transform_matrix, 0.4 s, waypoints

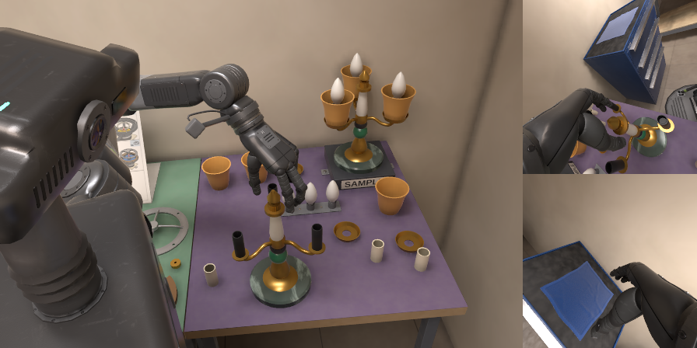R 338 -518 510, 0 0 -100, 100 0 0, 96, tips 15 -12 123, 21 106 124, 4 106 125, -13 107 122, -28 104 102. L 298 272 267, 0 0 -100, -50 87 0, 66, tips 19 -9 126, 22 -92 128, 4 -89 126, -10 -40 66, -22 -40 59. Base. Camera 91 -308 811, 24 74 -62, 93 -37 -8
right matrix: 0.000 1.000 0.004 0.338 1.000 0.000 0.001 -0.518 0.001 0.004 -1.000 0.510; gripper: 0.096; thumb: 0.015 -0.012 0.123; index: 0.021 0.106 0.124; middle: 0.004 0.106 0.125; ring: -0.013 0.107 0.122; little: -0.028 0.104 0.102
left matrix: -0.868 -0.496 0.001 0.298 -0.496 0.868 0.002 0.272 -0.002 0.002 -1.000 0.267; gripper: 0.066; thumb: 0.019 -0.009 0.126; index: 0.022 -0.092 0.128; middle: 0.004 -0.089 0.126; ring: -0.010 -0.040 0.066; little: -0.022 -0.040 0.059
base: 0.000 0.000 0.000

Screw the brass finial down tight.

right matrix: 0.000 1.000 0.005 0.338 1.000 0.000 0.001 -0.518 0.001 0.005 -1.000 0.510
left matrix: -0.868 -0.496 0.001 0.298 -0.496 0.868 0.002 0.272 -0.002 0.001 -1.000 0.267; gripper: 0.055; thumb: 0.020 -0.015 0.126; index: 0.021 -0.085 0.129; middle: 0.004 -0.083 0.126; ring: -0.010 -0.040 0.065; little: -0.021 -0.039 0.058
